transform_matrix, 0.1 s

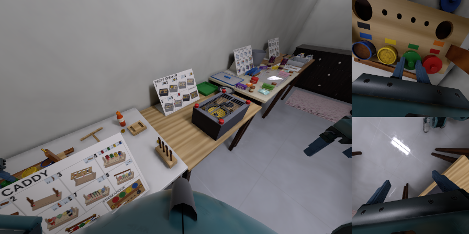R 325 -463 283, 0 0 -100, 0 100 0, 110. L 254 694 99, 0 0 -100, -76 64 0, 28. Base. Camera 112 3 607, 74 3 -67, 4 -100 0
right matrix: -1.000 -0.001 0.000 0.325 -0.001 1.000 0.000 -0.463 0.000 0.000 -1.000 0.283; gripper: 0.110
left matrix: -0.645 -0.764 0.003 0.254 -0.764 0.645 0.000 0.694 -0.002 -0.003 -1.000 0.099; gripper: 0.028
base: 0.000 0.000 0.000

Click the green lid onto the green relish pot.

right matrix: -1.000 -0.001 0.000 0.325 -0.001 1.000 0.000 -0.462 0.000 0.000 -1.000 0.283
left matrix: -0.645 -0.764 0.000 0.253 -0.764 0.645 0.000 0.695 0.000 0.000 -1.000 0.097; gripper: 0.034
